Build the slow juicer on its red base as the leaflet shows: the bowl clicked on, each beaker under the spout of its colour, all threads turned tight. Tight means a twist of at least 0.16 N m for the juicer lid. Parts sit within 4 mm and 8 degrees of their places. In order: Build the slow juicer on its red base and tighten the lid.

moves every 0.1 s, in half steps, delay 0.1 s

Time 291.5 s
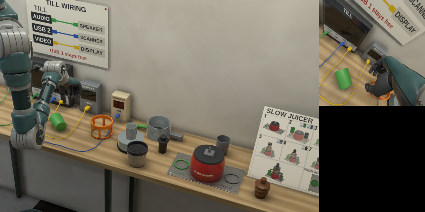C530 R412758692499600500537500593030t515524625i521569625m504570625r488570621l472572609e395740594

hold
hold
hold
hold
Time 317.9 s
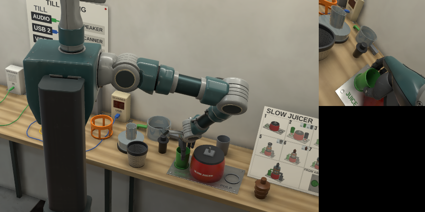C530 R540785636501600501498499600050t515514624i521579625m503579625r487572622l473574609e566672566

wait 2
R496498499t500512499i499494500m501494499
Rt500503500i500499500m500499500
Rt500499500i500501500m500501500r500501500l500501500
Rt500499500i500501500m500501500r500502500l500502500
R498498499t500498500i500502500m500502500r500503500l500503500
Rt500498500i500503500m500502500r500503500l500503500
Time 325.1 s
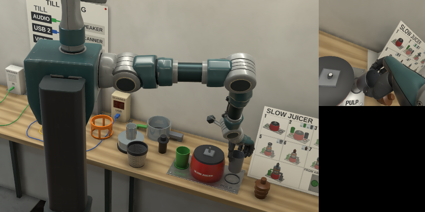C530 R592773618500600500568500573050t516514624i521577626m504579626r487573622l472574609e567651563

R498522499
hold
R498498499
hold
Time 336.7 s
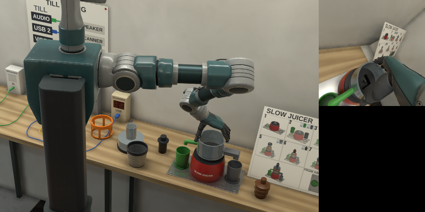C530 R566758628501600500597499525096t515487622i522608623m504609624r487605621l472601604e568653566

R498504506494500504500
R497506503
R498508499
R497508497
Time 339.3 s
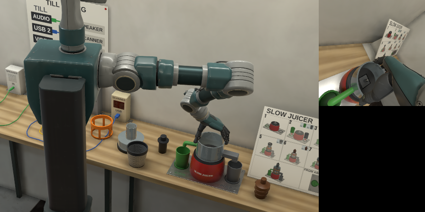C530 R565761628497600497597503525096t516489623i522609622m504609624r487606622l472601604e568656567

Ri500501499m500501499r500501500
Rt500501500i500502499m500502498r500502499l500501499
Rt500501500i500503498m500503498r500504499l500502499
Ri500503498m500504498r500504498
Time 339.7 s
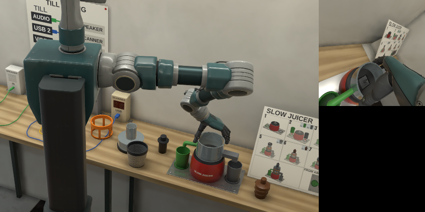C530 R566760629498600497597502525096t516485622i522610622m504611623r487607621l472601604e568656567

R499500497t500493497i500508495m500508495r500508495l500509494
Rt500486492i499513492m500512492r501508495l500513491
Rt500487491i499509494m500508494r501509494
Rt498495496i499503498m500503498r500506496
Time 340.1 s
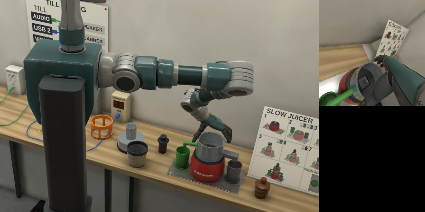C530 R566760629498600497597502525096t516475617i522621615m504621616r487616616l472611597e568656567

Rt499501499i499498501m500498501l499504496
Rt499502501i500497502
Rt500501500i500498501
R495500496
hold
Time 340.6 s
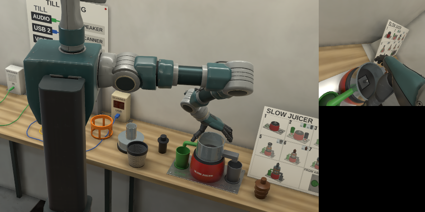C530 R566761629498600497597502525096t515473615i521620615m504620616r487621613l472614595e568656567

hold
hold
R498478499
R494456500t500502502i500498502m500498502r500497502l500497502
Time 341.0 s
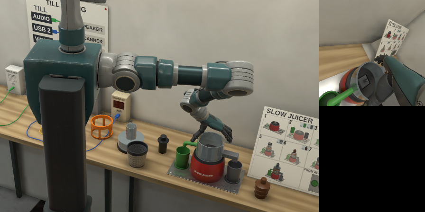C530 R566761628498600497597502525096t515474614i521620615m504620616r487621613l472614595e568656567

R473446509503496499500t500505503i500496503m500496503r500495503
R449450522503492499500i500495504m500495504r500495503
R426470535503490499500t500504502i500495503m500495503r500496503
R409490545503488499500
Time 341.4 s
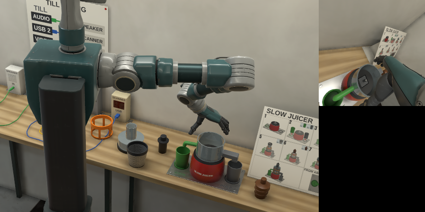C530 R561751631499600498596502527096t515477617i521616618m504617619r487616616l473609599e567652566

R401504549503488499500t500502502m500498501
R404508548501486498500t500503501i500496501m500498500
R404510548500486500500t500498499i500499500m500500501
R402510547500486500500t500503501i500498501m500499501
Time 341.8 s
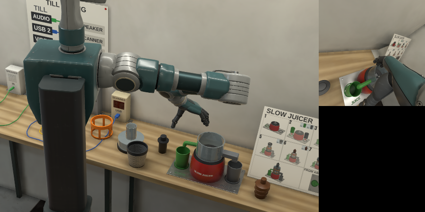C530 R541750641500600500593500536096t515481619i521612620m504613621r487614618l473608599e567671572

R402512547500486500500t500499500i500502500m500501500l499504497
R404514546502486501500e455584560
R404516546502488501500t500499500e451574563
R404516546500488500500l499502499e447568564
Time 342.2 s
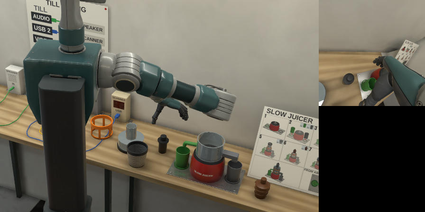C530 R521753651500600499589500545096t515481619i521613620m504614621r487614618l473610598e559692584

R404516546500486500500e441562563
R404516546503486499500e439552561
R404518546502486501500
R404520546500488500500
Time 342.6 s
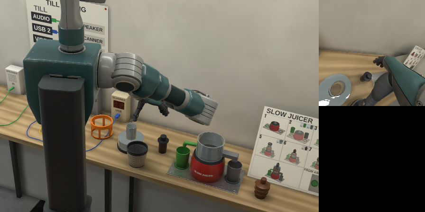C530 R501757662500600500584500554096t515481619i521613620m504614621r487614618l472611597e546706599

R405522544500488500500
R406522547500486500500l500499500
R407524545500486500500e430520551
R407524545502488501500e428514550
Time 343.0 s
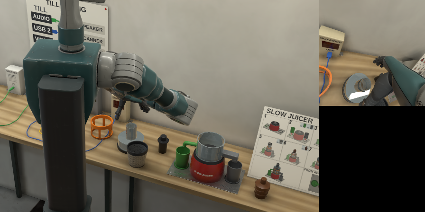C530 R481762672500600499579501561096t515481619i521613620m504614621r487614618l472611597e530714611

R407526545502488501500e426512545
R410530544502488501500l500500501e424512540
R415532541502488501500
R423534536500488500500
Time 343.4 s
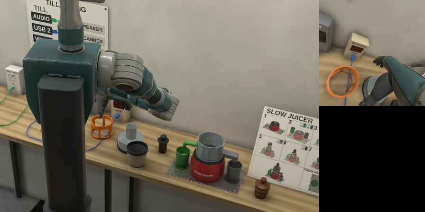C530 R462768682500600500573500568096t515481619i521613620m504614621r487614618l472611597e514717621

R444532526502492501500
R465528515502496501500
R485516505l500501499
hold
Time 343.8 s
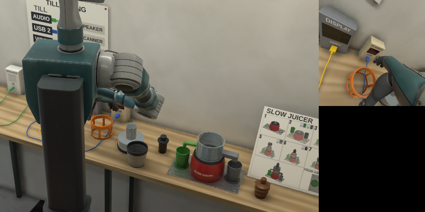C530 R449775688500600500569500573096t515481619i521613620m504614621r487614618l472610598e502719625

hold
R499500497
hold
hold
R502516501
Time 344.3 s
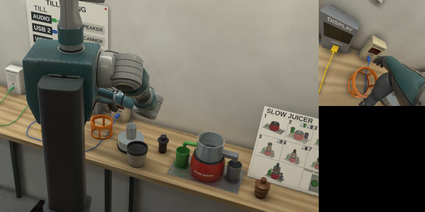C530 R449776688500600500569500573096t515481619i521613620m504614621r487614618l472609599e501719625

R505534504t500504502i500496502m500497502r500497502l500494504
R504540501t500509504i500491504m500491504r500492504l500490506
R500534500t500512505i500487505m500488504r500488504l500488507e494502498
R499522497t500511503i500489503m500488502r500488502
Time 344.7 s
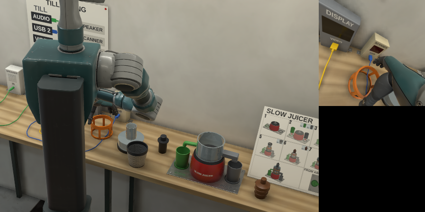C530 R450781689500600500569500573096t515484621i521609622m504610623r487611620l472603603e501720623

Rt500509501i500492501m500490500r500489500l500495502
Rt500498499i500498500m500501500r500494500l500501500
Rt500504501i500497501m500500501
Rt500511503i500495502m500499501
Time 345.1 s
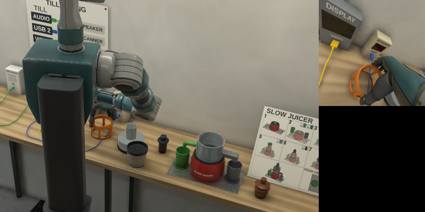C530 R450784689500600500569500573096t515489623i521600625m504601625r487597621l472595607e500720623

Rt500516504i500493502m500496501
Rt500514503m500497500
R498500499t500517504i499489501m500493500l500496502
hold
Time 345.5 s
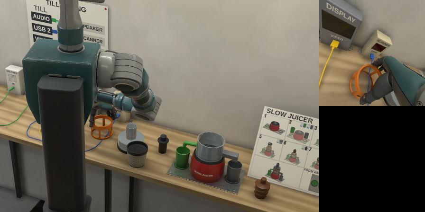C530 R450784689500600500569500573095t515491624i521600625m504602626r487598622l472597606e500720623

hold
Ri500491501
hold
R499498497
R499478497
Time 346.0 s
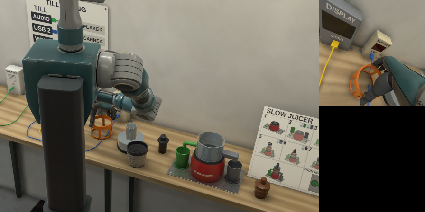C530 R450784689499600499569501573095t515490624i521598625m504600625r487597622l472593608e500720624

R501454496
R509426493503498499500
R518410485e539476510
R534404478501498498500e550472508
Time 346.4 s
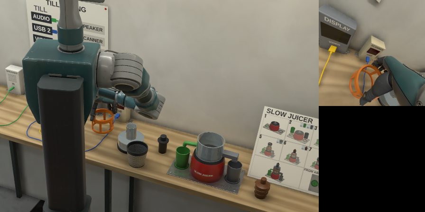C530 R451773688500600501568500573094t515490624i521599625m504600625r487597622l472593608e503719624

R546408472499496497500e560474499
R559416466e570474489
R568424461498496499500e578472479
R576434455498494499500e583470471
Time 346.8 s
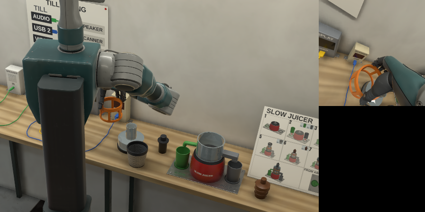C530 R462754682501600501567499575094t515490624i521599625m504600625r487597622l472593608e516713624

R581442453500494500500e587468461
R584450450500494500500e588464451
R586456451498494499500e587458442
R589464449498494499500e587452432
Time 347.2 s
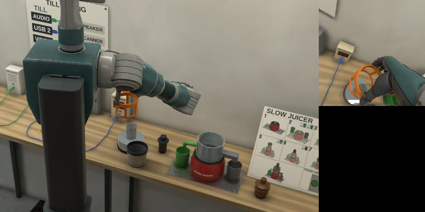C530 R480742673500600501563499578094t515490624i521599625m504600625r487597622l472593608e535706615

R589468449500494500500e586444423
R591472448500494500500e585432414
R591474448500494500500e579418406
R592480446498494499500e573402399
